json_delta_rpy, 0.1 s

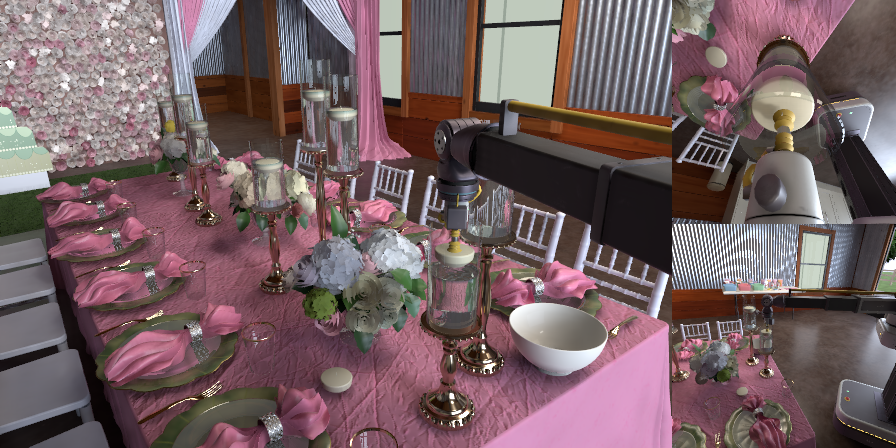R 820 384 356, 0 0 -100, 0 -100 0, 0. Camera -12 417 711, 92 19 -35, 19 -98 -4

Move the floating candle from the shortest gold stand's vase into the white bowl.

{"arm": {"position": {"x": 0.3, "y": 0.1, "z": 17.7}}}
